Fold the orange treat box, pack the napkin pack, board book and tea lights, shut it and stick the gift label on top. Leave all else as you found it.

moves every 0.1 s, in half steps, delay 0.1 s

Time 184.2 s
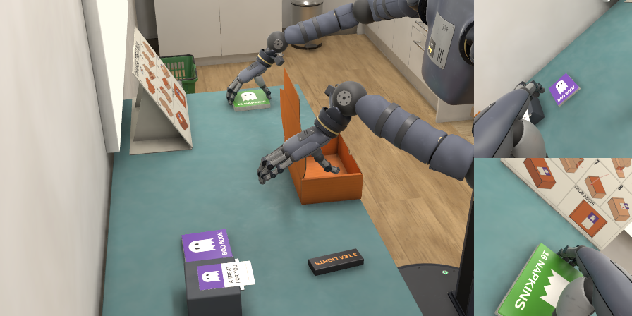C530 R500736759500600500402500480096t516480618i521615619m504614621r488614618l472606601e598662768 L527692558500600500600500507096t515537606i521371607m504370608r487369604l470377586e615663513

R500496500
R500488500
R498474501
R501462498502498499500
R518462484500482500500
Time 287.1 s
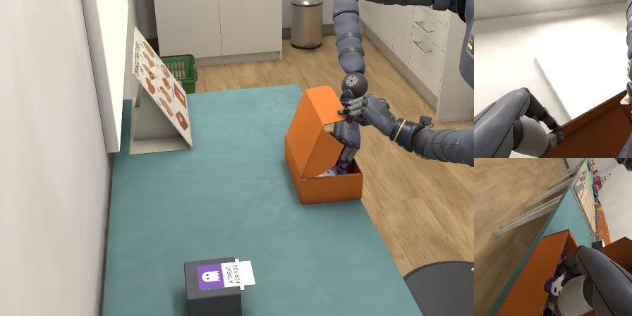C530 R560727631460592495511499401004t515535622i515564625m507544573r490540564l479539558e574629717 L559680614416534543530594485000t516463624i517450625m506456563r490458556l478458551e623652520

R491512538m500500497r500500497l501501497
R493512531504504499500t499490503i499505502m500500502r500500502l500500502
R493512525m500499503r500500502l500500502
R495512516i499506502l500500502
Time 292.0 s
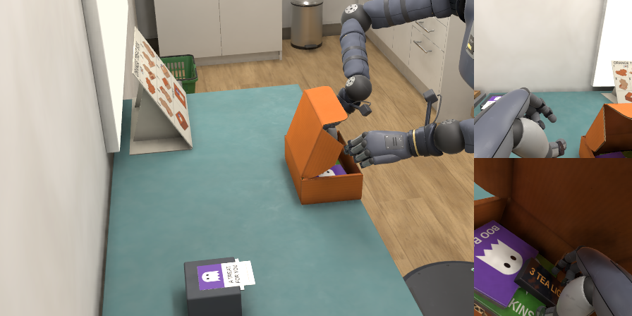C530 R547729645491599491403490477036t515511625i515582625m506543574r490540566l479539560e584659732 L562687577454566559589534531016t515475624i515431625m506457574r490460566l479460560e661635506

Rt500511500i500489500
R500500500t500504499i500496499m500500499r500500499l500500499
Rt500507498i501493498m500500497r500500497l500500498
Rt501510498i502490498l501500497
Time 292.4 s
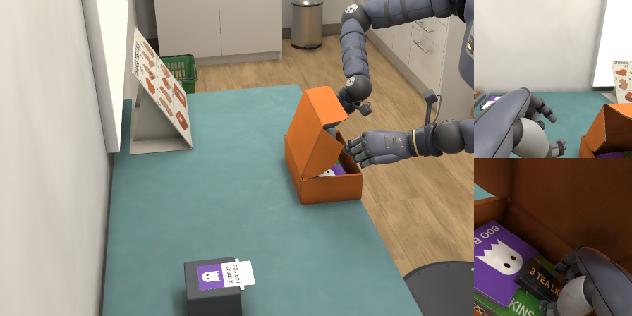C530 R547729645491599491403490477024t515519625i515573626m506543574r490540566l479539560e584659733 L562687577454566559589534531016t515475624i515431625m506457574r490460566l479460560e661635506

Ri501490498m500500497r500500497
Rt501511498i501489498m500500497r500500497l501501497
Rt501512498m500500497r500500497
Rm500500497r500500497l500500498 L500500500
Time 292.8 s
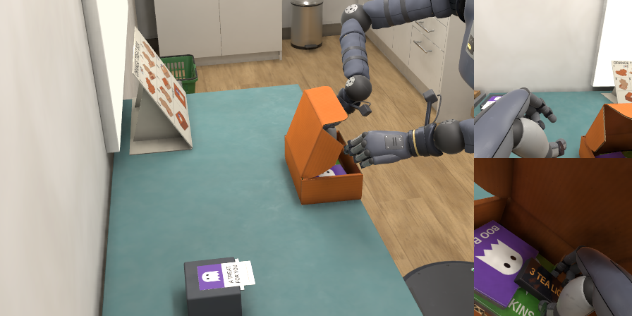C530 R547729645491599491403490477023t515520624i515572625m506544570r491540562l479540556e584659732 L562687577454566559589534531016t515475624i515431625m506457574r490460566l479460560e661635506

Rm500500497r500500497l500500498
hold
R501494498504502501500m500500497r499501498l500501498
R502486493511502503500
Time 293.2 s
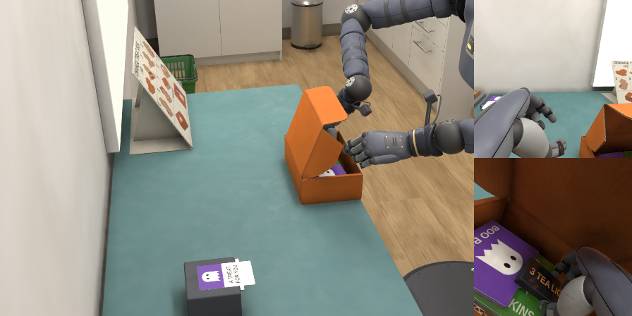C530 R547729645491599491403490477023t515520624i515572625m506544566r491540559l479540553e584659732 L562687576454566559589534531016t515475624i515431625m506457574r490460566l479460560e661635506

R504480486520502504500
R508480479529506506500m500501498r500501499l500501499
R506484479527506506500
hold
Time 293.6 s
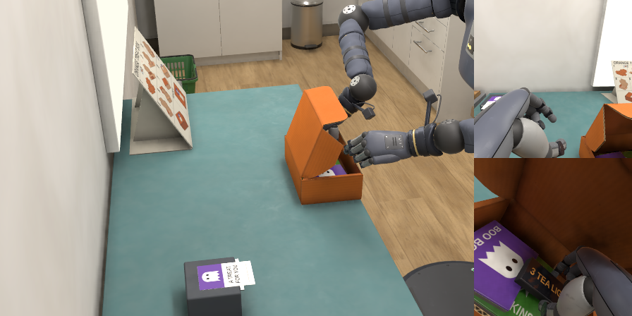C530 R548725643488599505403490479023t515520624i515572625m506544564r490541557l479541552e580657724 L562687577454566559589534531016t515475624i515431625m506457574r490460566l479460560e661635506

Rr500501499l500500499
R501500504
hold
hold
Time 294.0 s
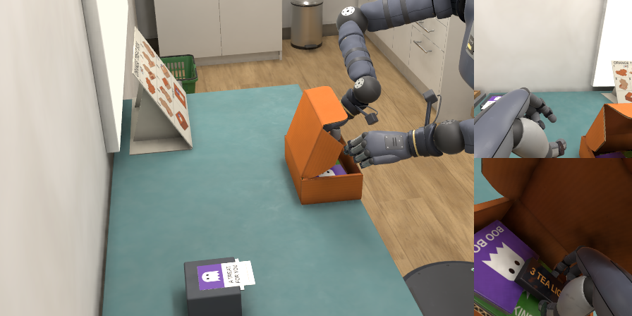C530 R548724642487598511403490479023t515520624i515572625m506545563r490542556l478542551e579657720 L562687577454566559589534531016t515475624i515431625m506457574r490460566l479460560e661635506

R504500474502500501500e493500469
R508500450504502501500e489504443
R509500439e491508436
R510502443e496508445
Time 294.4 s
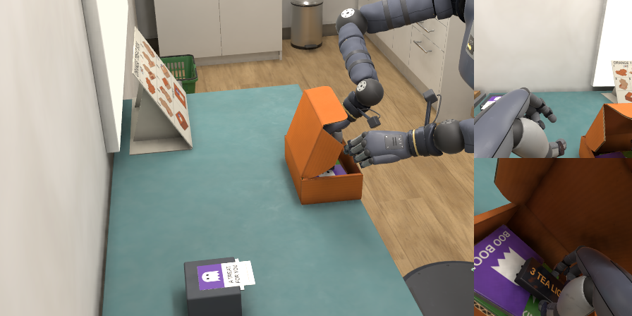C530 R549724637487598513403490479023t515520624i515572625m506545563r490542556l478542551e578657714 L562687577454566559589534531016t515475624i515431625m506457574r490460566l479460560e661635506

R507506462
R504510484
hold
R500502500
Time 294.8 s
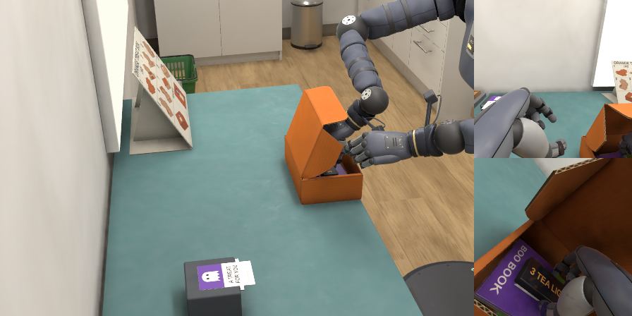C530 R550726628487598514403490480023t515520624i515572625m506545563r490542556l478542551e577659705 L562687576454566559589534531016t515475624i515431625m506457574r490460566l479460560e661635506

R500502500
hold
Rt501508499i501492499r500501500
Rt501503500i500497500
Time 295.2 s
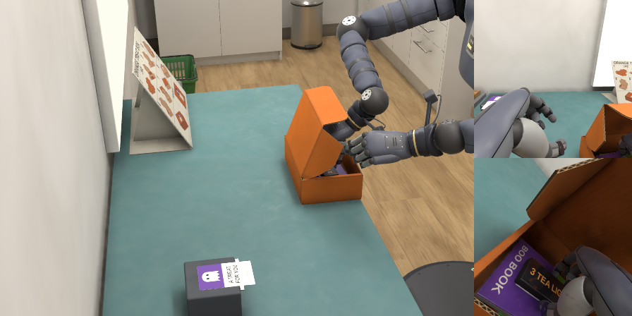C530 R550726628487598513403490480023t515520624i515572625m506545563r490542556l478542551e577659705 L562687576454566559589534531016t515475624i515431625m506457574r490460566l479460560e661635506

Rt500499500i500501500r500499500
Rt500497500i500502500r500499500
Rt500496500i500502500
Rt500495500i500503500
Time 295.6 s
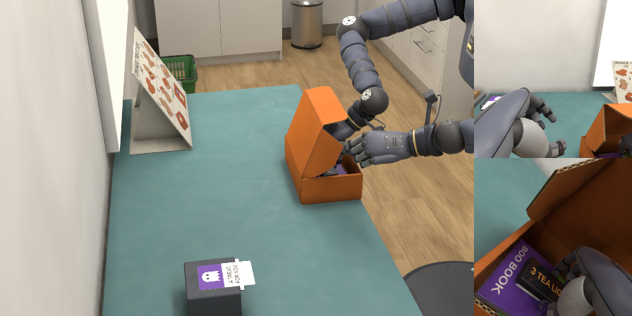C530 R550726628487598513403490480025t514520624i515575625m506545563r490542556l478542551e577659705 L562687577454566559589534531016t515475624i515431625m506457574r490460566l479460560e661635506

Rt501489500i500508500m500499505r500500503l500499503
Rt501488500i500507500m500498507r500499503
Rt501488500m500499507r500499507l501498506
Rt501491500m500500506l501499503
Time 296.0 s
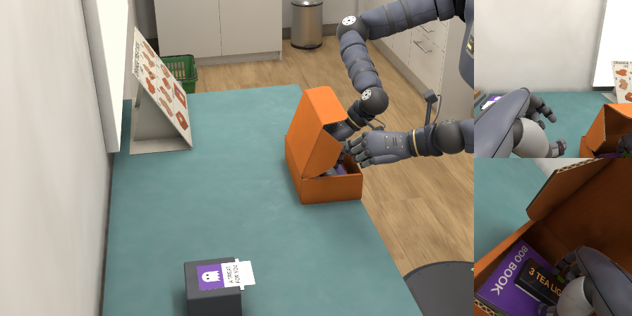C530 R550726628487598513403490480035t514513624i515582626m506543567r490541559l478541553e577659705 L562687577454566559589534531016t515475624i515431625m506457574r490460566l479460560e661635506

Rm500501504
Rm500501503r500500502l500500502
Rr500500502
Rt501498501
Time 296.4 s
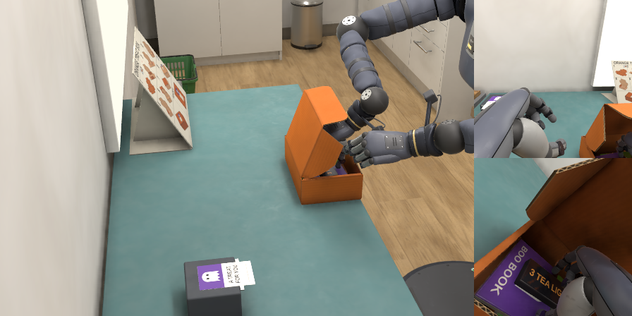C530 R550726628487598513403490480041t515507624i515583625m506544573r490540564l479539557e577659705 L562687576454566559589534531016t515475624i515431625m506457574r490460566l479460560e661635506

Rt501499501l500500502
Rt501500501
R500502500498500501500r500500501
R501496498490500503500t501501500
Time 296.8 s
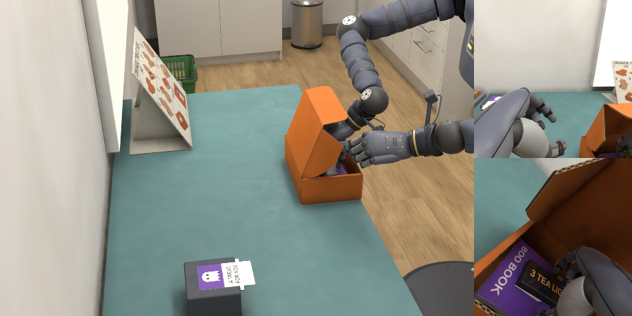C530 R550725628487598513403490480041t515507625i515583625m506544574r490540566l478539559e577659705 L562687576454566559589534531016t515475624i515431625m506457574r490460566l479460560e661635506

R505490490479500506500
R509484474470502505500t501502500
R511484461466502504500t500502500
R513488452464500505500e507520502
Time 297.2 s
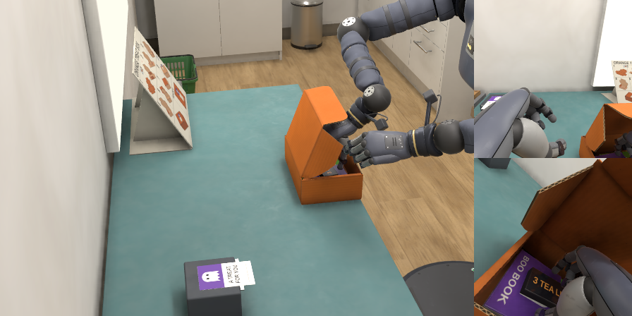C530 R552723623484599497403484483040t516508625i515583625m506544574r490540566l478539560e578661709 L562687577454566559589534531016t515475624i515431625m506457574r490460566l479460560e661635506

R512492450463500503500t499502500i500497500
R511498455466498500500t499503500
R509502462472498498500
R506502473480498498500t500499500
